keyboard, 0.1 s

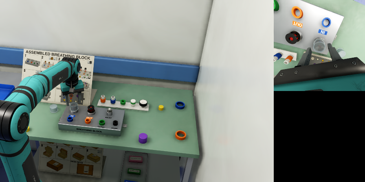R -289 939 1216, 0 100 0, -91 0 -41, 54. Base. Camera 1845, 3 57 82, 100 -5 0

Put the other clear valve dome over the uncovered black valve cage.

> a13 w5 q3
